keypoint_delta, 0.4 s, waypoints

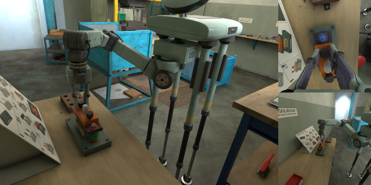R -210 384 654, 0 100 0, 91 0 42, 26. Base. Camera 523, 3 44 90, 100 -7 0

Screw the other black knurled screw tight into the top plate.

R500499500487500493512500506 B500500500
